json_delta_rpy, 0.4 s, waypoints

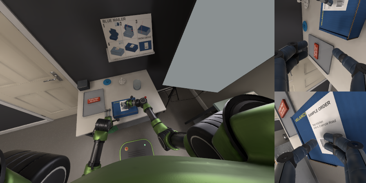R 500 57 107, 20 61 -77, -21 -74 -64, 13, tips 0 -15 145, 12 15 147, -12 15 147. L 403 173 209, 80 5 -59, -59 -4 -81, 50, tips 0 34 146, 12 -33 146, -12 -33 146. Base. Camera 100 -12 973, 54 -10 -84, -18 -98 0

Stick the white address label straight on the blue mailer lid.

{"right": {"position": {"x": -22.6, "y": -1.7, "z": -5.6}, "rotation": {"roll": 0.1, "pitch": 0.5, "yaw": 0.1}, "grip": 0.17, "thumb": {"thumb_x": 0.0, "thumb_y": 0.1, "thumb_z": 0.0}, "index": {"index_x": 0.0, "index_y": 9.3, "index_z": 2.9}, "middle": {"middle_x": 0.0, "middle_y": 7.4, "middle_z": 2.0}}, "left": {"position": {"x": -3.8, "y": 12.3, "z": 5.9}, "rotation": {"roll": 0.3, "pitch": -1.5, "yaw": 0.0}, "grip": 0.39, "thumb": {"thumb_x": 0.0, "thumb_y": -0.7, "thumb_z": -0.1}, "index": {"index_x": 0.0, "index_y": -0.1, "index_z": -0.1}, "middle": {"middle_x": 0.0, "middle_y": 0.7, "middle_z": -0.1}}}
